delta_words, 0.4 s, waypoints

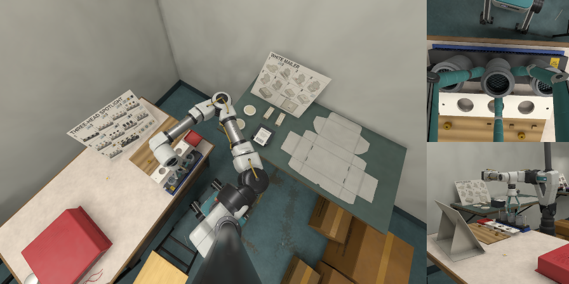R -199 881 163, 0 100 0, -89 0 -46, 49, tips 0 -30 199, 26 15 199, -27 17 199. Base. Camera 986, 0 93 36, 100 0 0

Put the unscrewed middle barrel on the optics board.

R left 4 up 74 away 7 cw 2 close 15t500521495i474484491m525483491
